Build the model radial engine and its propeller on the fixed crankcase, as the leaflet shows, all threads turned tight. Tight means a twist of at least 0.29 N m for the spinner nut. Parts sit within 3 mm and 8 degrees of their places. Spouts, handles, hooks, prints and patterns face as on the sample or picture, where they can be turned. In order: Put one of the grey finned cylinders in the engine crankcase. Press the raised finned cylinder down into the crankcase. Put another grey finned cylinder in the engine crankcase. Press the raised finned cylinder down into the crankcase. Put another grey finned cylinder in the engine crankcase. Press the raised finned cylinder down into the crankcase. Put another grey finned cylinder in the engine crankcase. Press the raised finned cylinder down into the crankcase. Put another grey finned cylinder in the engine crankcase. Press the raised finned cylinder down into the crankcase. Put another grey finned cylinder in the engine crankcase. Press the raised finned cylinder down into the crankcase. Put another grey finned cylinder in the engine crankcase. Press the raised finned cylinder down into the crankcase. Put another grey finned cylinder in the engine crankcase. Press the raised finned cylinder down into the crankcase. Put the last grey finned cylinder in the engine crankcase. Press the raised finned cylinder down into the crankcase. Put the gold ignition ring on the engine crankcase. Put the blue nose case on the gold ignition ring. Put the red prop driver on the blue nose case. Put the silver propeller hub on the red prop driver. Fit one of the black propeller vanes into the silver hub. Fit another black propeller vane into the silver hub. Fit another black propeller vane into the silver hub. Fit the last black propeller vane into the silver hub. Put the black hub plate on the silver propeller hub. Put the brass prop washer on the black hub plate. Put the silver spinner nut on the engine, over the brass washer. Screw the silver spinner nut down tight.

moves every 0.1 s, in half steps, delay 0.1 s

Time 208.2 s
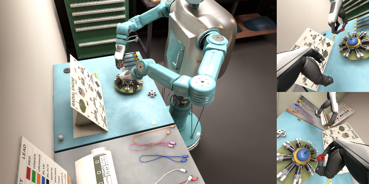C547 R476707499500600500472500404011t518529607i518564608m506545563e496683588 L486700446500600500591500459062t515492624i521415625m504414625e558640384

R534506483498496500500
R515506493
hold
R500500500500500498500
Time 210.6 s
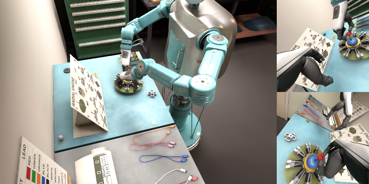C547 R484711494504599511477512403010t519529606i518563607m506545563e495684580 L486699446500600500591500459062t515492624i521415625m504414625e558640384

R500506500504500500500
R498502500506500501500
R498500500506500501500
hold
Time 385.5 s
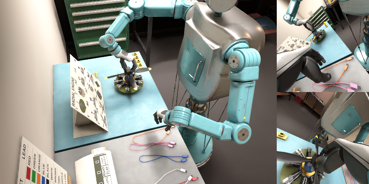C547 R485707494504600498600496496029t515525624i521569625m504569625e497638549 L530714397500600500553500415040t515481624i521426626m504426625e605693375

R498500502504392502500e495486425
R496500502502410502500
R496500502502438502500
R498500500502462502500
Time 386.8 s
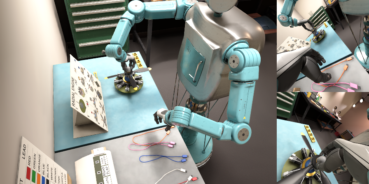C547 R485706494502600503569497572022t515529624i521566625m504565625e496635531 L530714397500600500553500415040t515481624i521426626m504426625e605693375

Rt501510497i500495498m501496498
Rt502524491i499486495m501492496
R500500500500504500500t503532486i499481493m501489495
R500500502500512500500t503530487i499483493e500496502
R502498502500528500500t503528488m500488496
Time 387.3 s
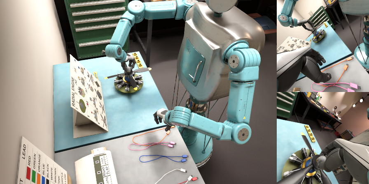C547 R484707494502600503570497572015t516532624i521562624m504563625e496635531 L530715397500600500553500415040t515481624i521426626m504426625e605693375

R502498502500552500500t502521492i500488496m500491497
R502500500500576500500t501518494i500491497m500492497
R502500500500598500500t501517494i500492497m501493497e501506554
R502500500500614500500t500512496i499495498m500495498
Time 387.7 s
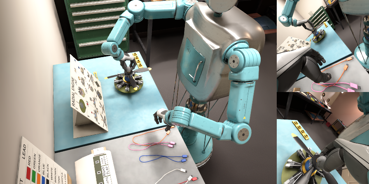C547 R485707495503600502590497542015t516532624i522561624m504563625e496636536 L530714397500600500553500415040t515481624i521426626m504426625e605693375

R502500500500620502500t500510497i499495499e513500600
R502500500500620502500
R500500500498620500500t500513496i499493498m501494498e530490609
R498500498498620500500t500517494i499490497m501493497
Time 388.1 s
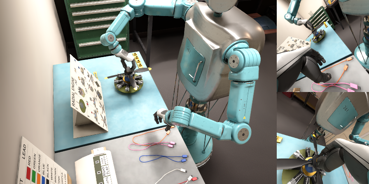C547 R485707495502600500592498460016t516532624i521562625m504563625e499636555 L530714397500600500553500415040t515481624i521426626m504426625e605693375

R498500498500620500500t501518494m501492497e543476595
R498500498500610502500t501520493i500488496m500491497
R496500498498582502500
R496500500498558502500t500519493e518472526
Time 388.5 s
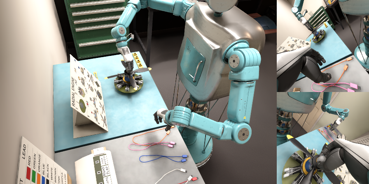C547 R486707494501600498530498405016t516532624i521562625m504563625e507631574 L531714397500600500553500415040t515481624i521426626m504426625e605693375

R496500500500548502500i499490497m500492497
R494500499502546502500t500517494i498491497
R494500499502546500500t499516495m501493497
R496502500500542500500i499492497e500478498
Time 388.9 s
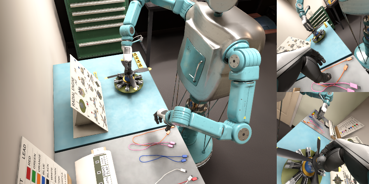C547 R486707494500600497491497400015t516532624i522562625m503563625e509624578 L531714397500600500553500415040t515481624i521426626m504426625e605693375

R496502500500538502500t499515495
R496500502502540502500i500493498m500494498e512540523
R496500502502540502500t500515495
R494500501502542502500
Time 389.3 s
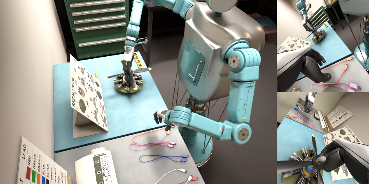C547 R486707494499600497462497408016t516532624i521562624m504563625e510625580 L530714397500600500553500415040t515481624i521426626m504426625e605693375

R494502501502548500500
R494502501500570500500
R494502501500592502500
R494500501502608502500e460534438
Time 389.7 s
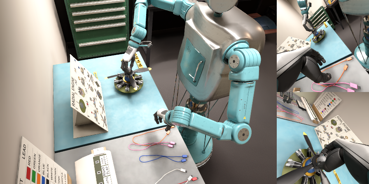C547 R486707494499600498430497429016t516532624i522562625m504563625e511633581 L531714397500600500553500415040t515481624i521426626m504426625e605693375

R494500501502616500500e447524403
R494502501502620500500
R494500503502620502500
R496500504504608502500e472522397
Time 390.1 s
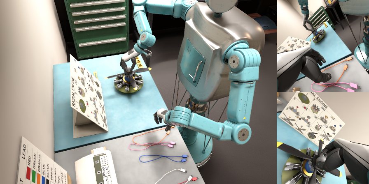C547 R485707493498600499400498502016t516531624i522561625m504562625e502640564 L531715397500600500553500415040t515481624i521426626m504426625e605693375

R498500504504590500500e478488410
R498500504504564500500e484468434
R498500504502540500500e490468459
R500500504502520500500
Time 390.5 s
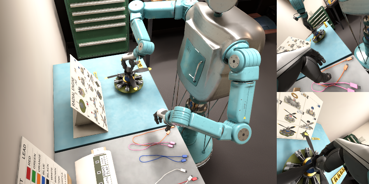C547 R485707493497600501422497562016t516531624i521561625m504562625e497640546 L530715397500600500553500415040t515481624i521426626m504426625e605693375

hold
Rt499515495i499495498
R500500504502500498500
hold
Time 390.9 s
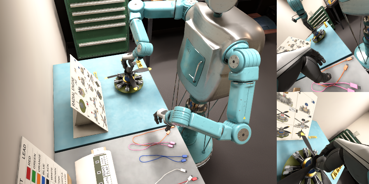C547 R485707493497600501428497569016t516531624i521561625m504562625e496638544 L530714397500600500553500415040t515481624i521426626m504426625e605693375

Rt500509498i500497499m500497499
Rt500502500i500499500m500499500
Rt500499500i500501500m500501500
Rt500499500i500502500m500502500
Rt500499500i500502500m500503500
Rt500499499i500503500m500503500
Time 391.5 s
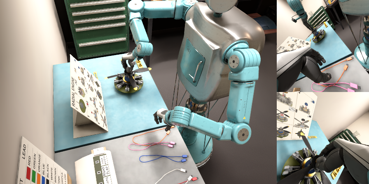C547 R485707494497600502428497569020t516528624i521562625m504563625e496638544 L530714397500600500553500415040t515481624i521426626m504426625e605693375

Rt500498499i500503500m500503500
Rt499498499
hold
Rm500502500
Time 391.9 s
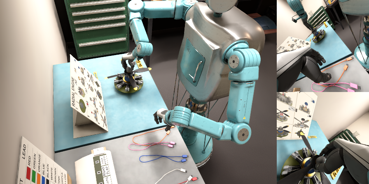C547 R485707494497600502428497569026t515525624i521566625m504567625e496638544 L530714397500600500553500415040t515481624i521426626m504426625e605693375

R500500500500496500500t500500501i500502501
R500500500500486500500
R500500500500472500500
R500500500500448500500i500501500
R500500500500424500500e509472555
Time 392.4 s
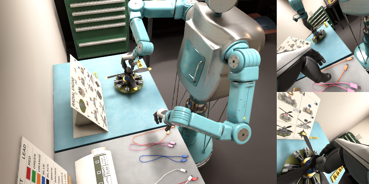C547 R485707494497600502421497561028t515525624i521568625m504569625e497637545 L530714397500600500553500415040t515481624i521426626m504426625e605693375

R502502500500402498500
R502500500500388498500e531466601
R502500502500382500500
R502500502498380500500e550472603
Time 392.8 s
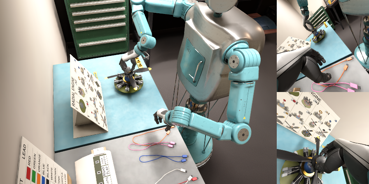C547 R485707494497600501400497498029t515525625i521568625m504569625e500631561 L530714397500600500553500415040t515481624i521426626m504426625e605693375

R502502502498378498500
R500498502498392498500e530452543
R498496500498428500500
R498498500498458500500
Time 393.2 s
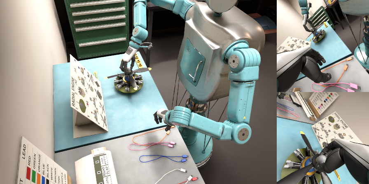C547 R486707494498600499436498424029t515525625i521568625m504569625e509624577 L530714397500600500553500415040t515481624i521426626m504426625e605693375

R500500500498470500500
R498500500500472500500
R500500500502472500500e494472479
R498500502502474498500e497488490
